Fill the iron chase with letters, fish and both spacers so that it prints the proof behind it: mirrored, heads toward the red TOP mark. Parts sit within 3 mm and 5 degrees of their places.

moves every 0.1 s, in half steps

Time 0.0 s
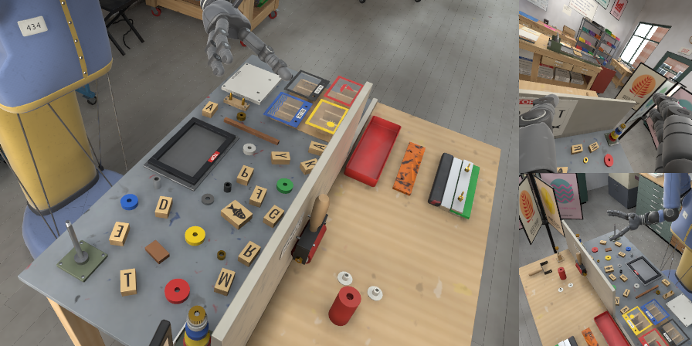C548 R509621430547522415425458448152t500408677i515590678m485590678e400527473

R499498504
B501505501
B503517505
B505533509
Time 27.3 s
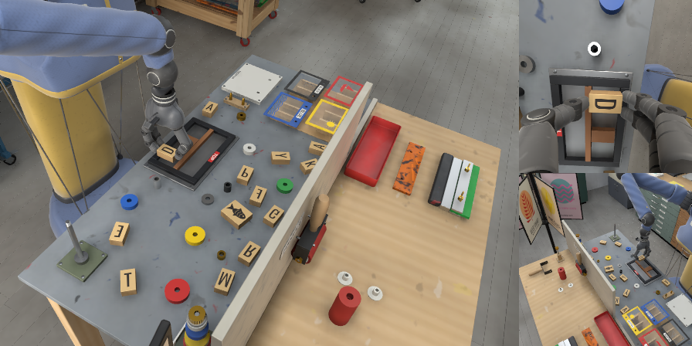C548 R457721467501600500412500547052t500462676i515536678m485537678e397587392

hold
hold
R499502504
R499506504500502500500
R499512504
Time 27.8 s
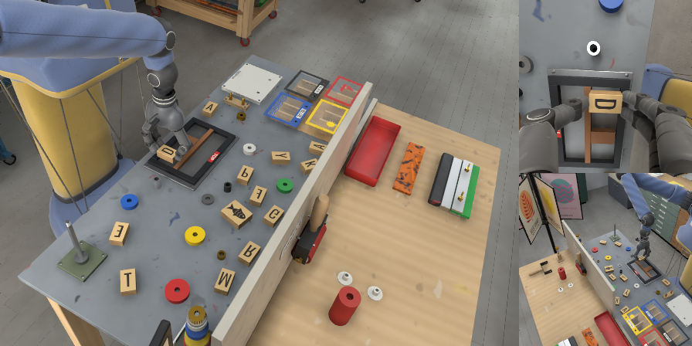C548 R457722467500600500412500548052t500462676i515536678m485537678e397588391

R499516504
R501518503
R501514503
R496508501499500497500
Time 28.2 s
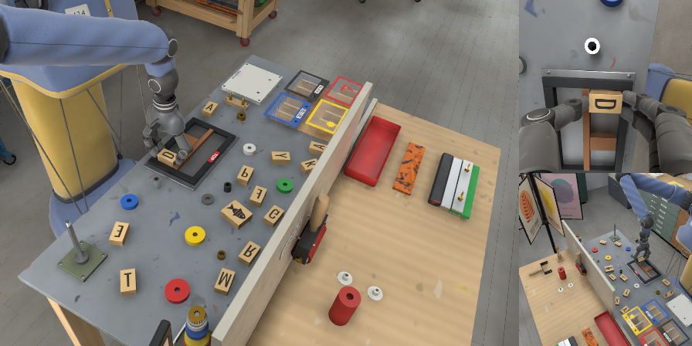C548 R457727467501600500412500548052t500462676i515536678m485537678e399591391

R493504502497500495500
R493502502
hold
hold
R499500502t500507499i500495499m500494499
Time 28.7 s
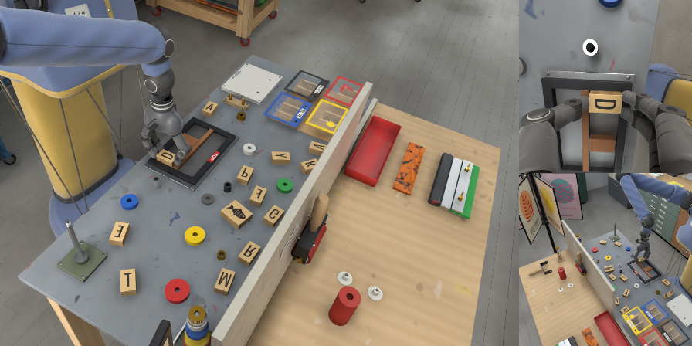C548 R456727467502600499412502548051t500462676i515536678m485537678e398592390

R499498502t500502500i500498500m500498500
R499494502t500499500i500501500m500501500
R499490504t500498500i500502500m500502500e494492500
R499480508499496497500t500497500i500503500m500503500
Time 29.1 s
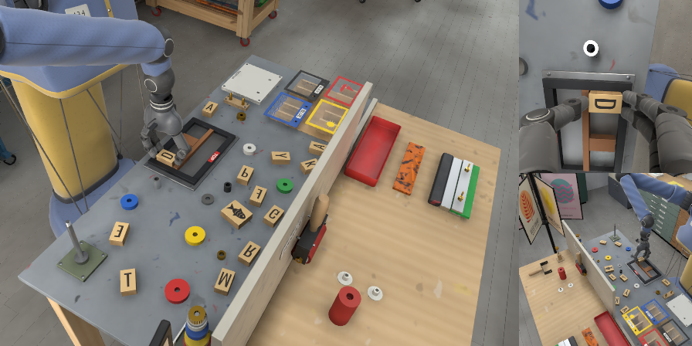C548 R456726467503600499412503548055t500461677i515538678m485538678e398591391

R502470513497492495500t500496500i500504500m500504500
R509464524496484492500t500490500i500510500m500510500
R515464539494474487500
R520472555492462485500e528476524
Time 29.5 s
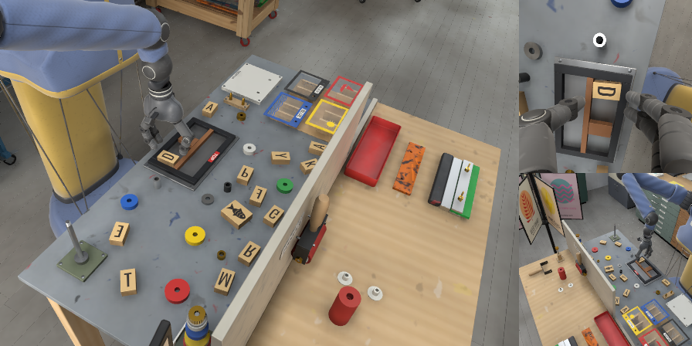C548 R458719472509600497407510537071t500452677i515545678m485546678e399585394

R526478569491450482500e544478533
R531484580490442484500e557486538
R533490587490438486500e564494542
R533494587490438491500e565498545
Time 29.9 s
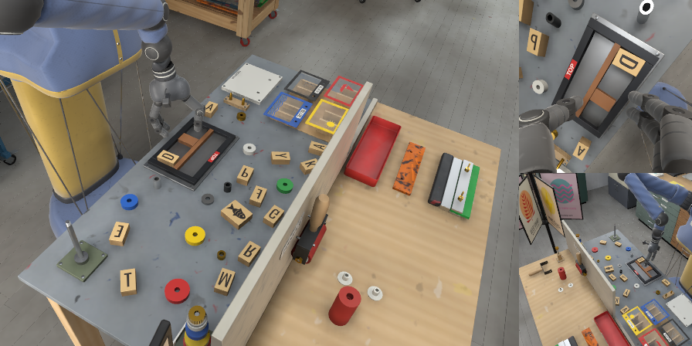C548 R465716488522597496403522494075t500450677i515548678m485548678e413580404

R535496587491438495500e565500547
R535496585492438499500e563502550
R535500585490438505500e567502553
R537502586491438510500e567506558
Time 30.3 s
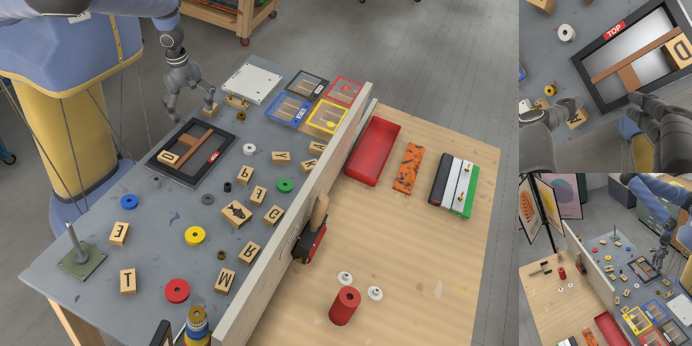C548 R473716507523597499417519448075t500450677i515548678m485548678e430579418

R537506586491438514500e568508562
R536510581492440516500e565510564
R533514574494446519500e563514565
R524520561496456520500e555518558
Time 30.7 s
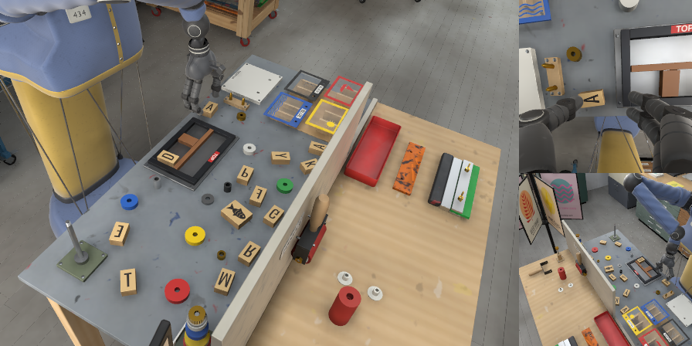C548 R481718524510600501447506415075t500450677i515548678m485548678e445580434

R519524546499468516500e544520550
R512522527499480510500e530518529
R506516515498490506500
R501508509499496502500
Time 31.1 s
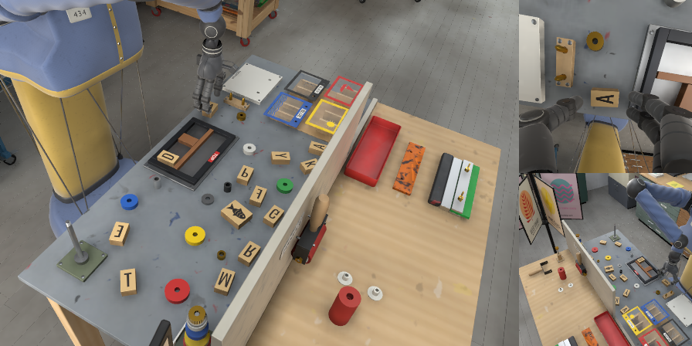C548 R484723531500600500462500407075t500450677i515548678m485548678e453583443

hold
hold
R497508501t500504500i500496500m500496500
R497520503t500505500i500495500m500495500
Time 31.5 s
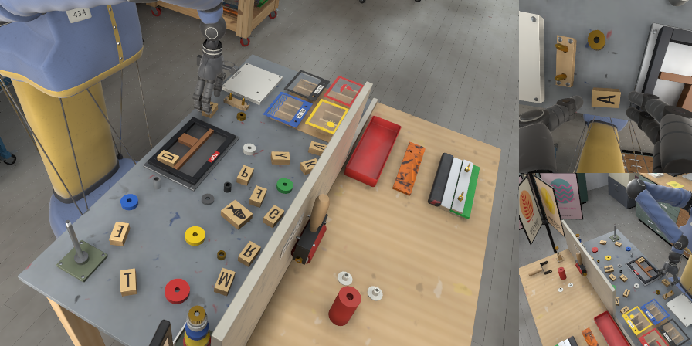C548 R483725531500600500463500407075t500451677i515548678m485548678e454584443

R499524504t500505500i500495500m500495500
R501520503500500500500t500505500i500495500m500495500
R499514502t500505500i500495500m500495500
R499508502t500505500i500495500m500495500
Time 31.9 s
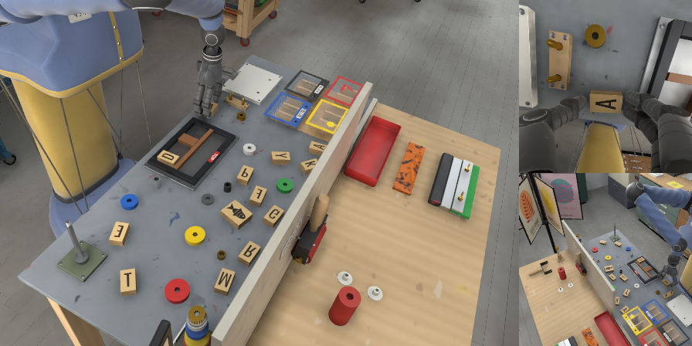C548 R483729531500600500463500407062t500457677i515541678m485542678e456588443

Rt500505500i500495500m500495500
Rt500505500i500495500m500495500
R499498504t500505500i500495500m500494500
Rt500501500i500499500m500499500
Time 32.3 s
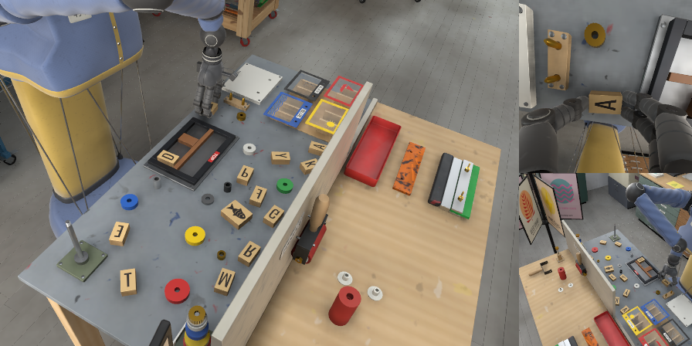C548 R483730531500600500463500407053t500461677i515537678m485537679e456588443

Rt500504499i500498499m500497499
R499498502t500507498i500495499m500495499
R499492502t500510497i500493498m500493498
R499484502t500509498
R498468499501502498500t500509498i500492498m500492498
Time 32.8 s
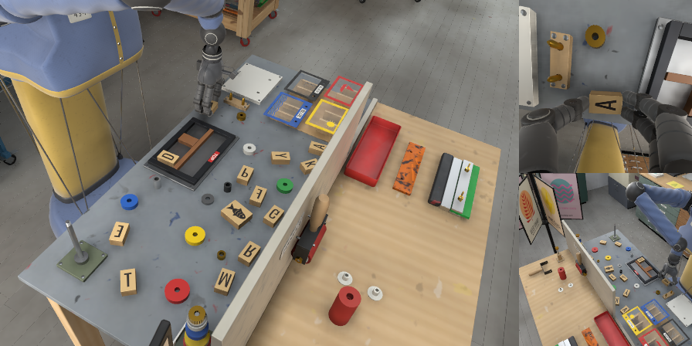C548 R483728531500600500462500407051t500463676i515537678m485537678e455587443

R496456494501506496500i500493499
R490448484501516490500
R484450472502528486500e449466456
R479462455504540482500
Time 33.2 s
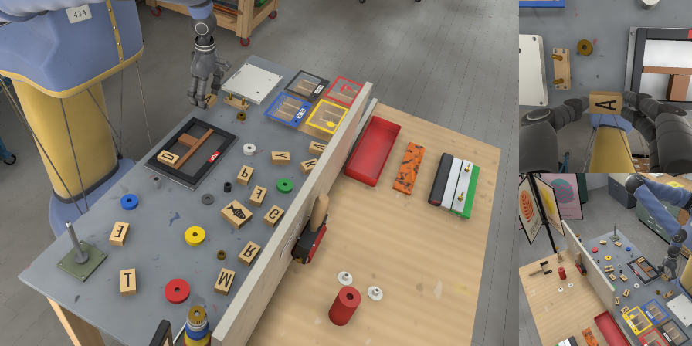C548 R481717526509600501448506415051t500463676i515537678m485537678e447580437

R474474443506550481500
R471486436508556482500
R468494431509560484500e438504431
R468496431509562490500e440502440
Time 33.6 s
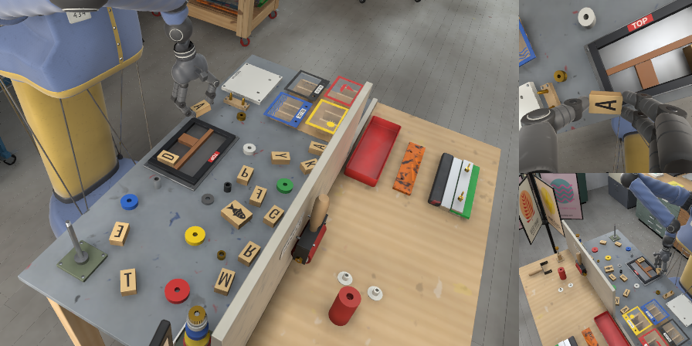C548 R475715511523597501418520446051t500463676i515537678m485537678e433579421

R470496431508562494500
R471498429508564501500
R471500429509564505500
R471500429510562509500e437508450
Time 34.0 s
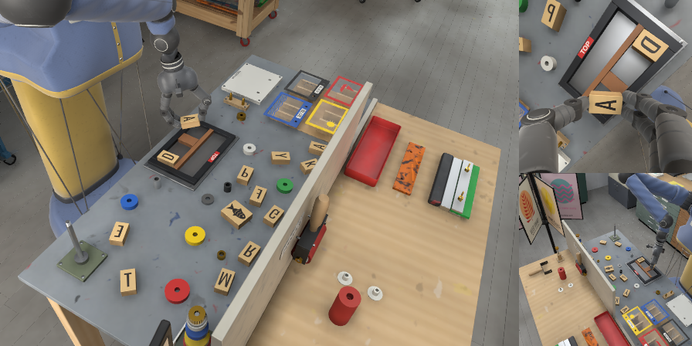C548 R468715494522598498403521492051t500463676i515537678m485537678e420580409

R473502430510562514500e437508454
R475504435509558518500e444512458
R478508440506552519500
R484514453505542518500
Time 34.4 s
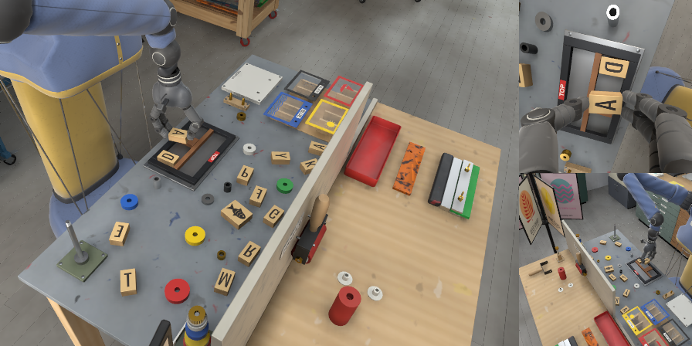C548 R462717479508600498406508534051t500463676i515537678m485537678e407583399

R488518467505532516500
R492518480503520511500
R495514490500510506500
R499508497499504504500
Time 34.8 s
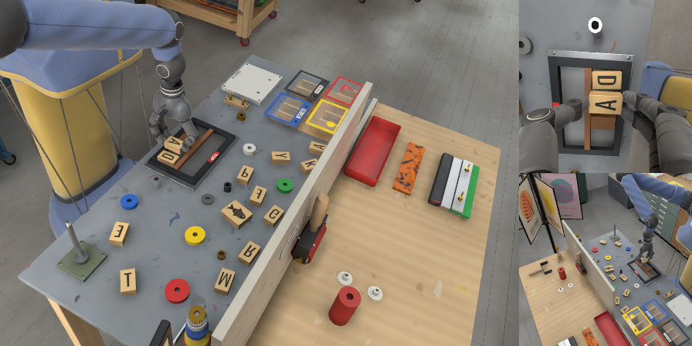C548 R461721475500600500412500547051t500463676i515537678m485537678e405587396

R499500502
R499498504498500499500
hold
hold
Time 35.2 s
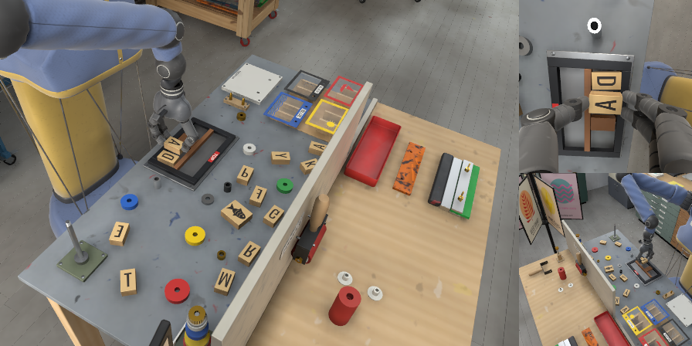C548 R461721475500600499412500547051t500463676i515537678m485537678e406587396

R503502505
R504506508
R502514507
R499518504
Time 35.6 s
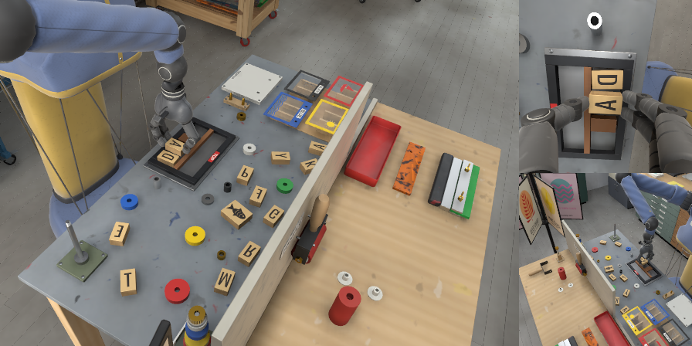C548 R461724476500600499412500547051t500463676i515537678m485537678e408589397

R499518504e505512497
R497514501
R494508498497500497500
R489504494497500495500
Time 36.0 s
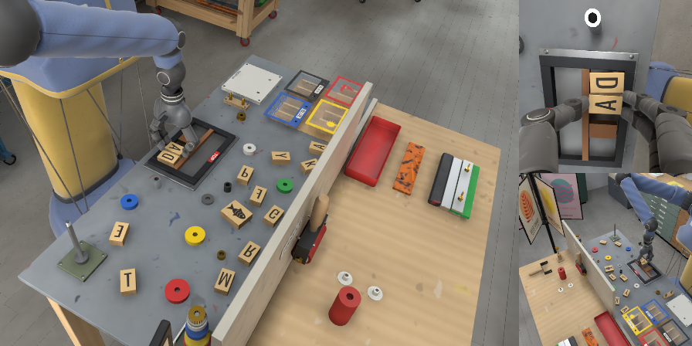C548 R460727475502600498412502547051t500463676i515537678m485537678e409590397

R491502495
hold
hold
hold
R499500502t500505499i500496499m500496499
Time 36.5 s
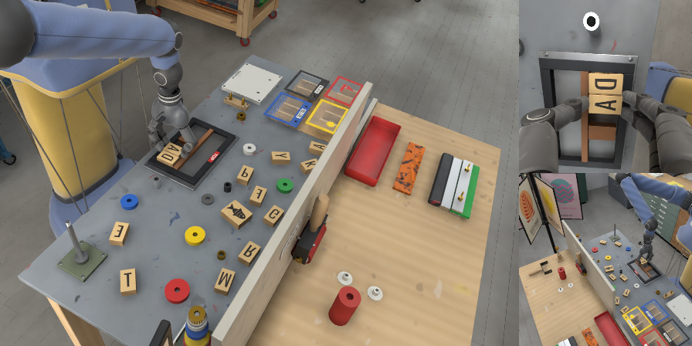C548 R460727474502600499412503547051t500463676i515536678m485536678e407591396

R499498502t500499500i500499500m500499500
R499494502t500498500i500502500m500501500
R499490502t500497500i500503500m500503500
R503480503499500497500t500497500i500504500m500504500
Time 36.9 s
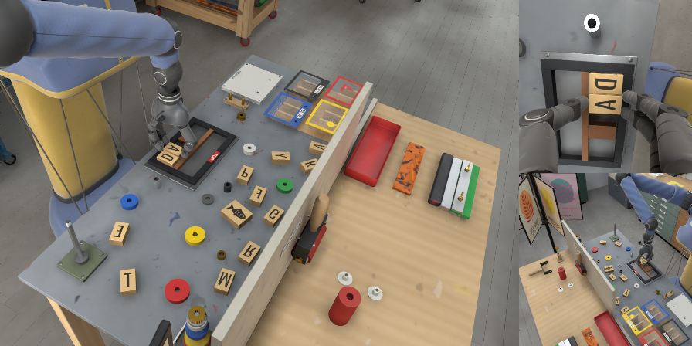C548 R460726474503600498412503547056t500460676i515538678m485538678e407590396

R509470503497498495500t500493500i500508500m500508500
R522464505497496491500t500491500i500509500m500509500
R536464506496492486500m500508500
R555470505493488483500e503480509
